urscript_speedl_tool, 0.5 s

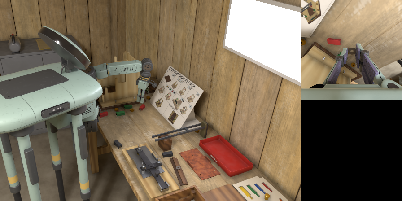R -29 931 1707, -13 99 4, -29 0 -96, 21. Base. Camera 1051, 2 48 88, 100 -4 0

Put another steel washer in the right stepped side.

speedl(in_tool([-0.099, -0.150, 0.041, 0.09, -0.01, 0.69]), a=5)
rq_move(226)
set_base([0.000, 0.000, 0.000])
